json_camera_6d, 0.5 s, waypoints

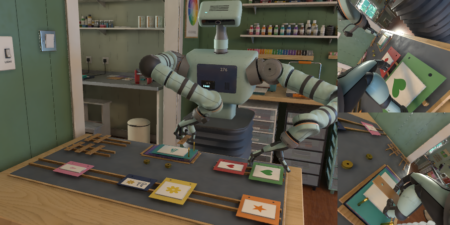R 64 119 1232, -5 96 26, -92 -15 35, 11, tips 15 23 90, 15 54 92, 5 38 54. L 358 201 1074, -7 98 18, 92 13 -36, 81, tips 13 25 94, 18 -104 95, 3 -105 96. Base. Camera 1267, 2 -97 -24
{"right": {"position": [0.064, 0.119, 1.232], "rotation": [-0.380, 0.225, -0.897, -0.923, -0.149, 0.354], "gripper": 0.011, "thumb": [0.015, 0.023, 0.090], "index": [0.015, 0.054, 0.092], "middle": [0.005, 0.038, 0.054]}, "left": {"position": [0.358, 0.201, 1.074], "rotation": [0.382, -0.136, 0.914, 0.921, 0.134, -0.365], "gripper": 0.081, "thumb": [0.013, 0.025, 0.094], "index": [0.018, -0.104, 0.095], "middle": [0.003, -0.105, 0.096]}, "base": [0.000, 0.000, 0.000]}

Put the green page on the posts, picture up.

{"right": {"position": [0.082, 0.127, 1.224], "rotation": [-0.378, 0.222, -0.899, -0.925, -0.140, 0.354], "gripper": 0.000, "thumb": [0.014, 0.024, 0.089], "index": [0.015, 0.050, 0.090], "middle": [0.005, 0.038, 0.054]}, "left": {"position": [0.357, 0.200, 1.075], "rotation": [0.381, -0.136, 0.914, 0.921, 0.134, -0.365], "gripper": 0.081, "thumb": [0.013, 0.026, 0.094], "index": [0.018, -0.104, 0.095], "middle": [0.003, -0.105, 0.096]}, "base": [0.000, 0.000, 0.000]}
